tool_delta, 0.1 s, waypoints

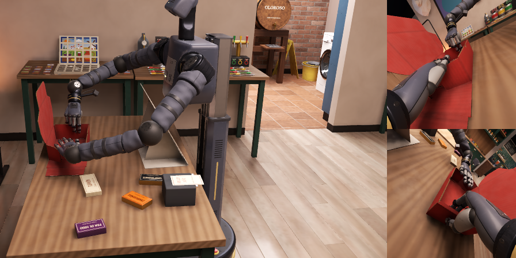R -525 742 1906, 2 99 -12, 17 -12 -98, 4, tips 15 31 123, 23 50 124, 3 50 124, -10 43 58, -21 40 53. L -481 784 1668, -11 84 53, 47 51 -72, 27, tips 50 -106 74, 26 -140 101, 5 -154 102, -17 -145 98, -40 -122 86. Base. Camera 790, 2 35 94, 100 -5 0

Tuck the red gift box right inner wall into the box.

R498497518500501500496t503522493i498493496m502489494r499500499l500500500 L498508510499500500502t500502503i501498497m500500500r500501500l500500500 B500500501
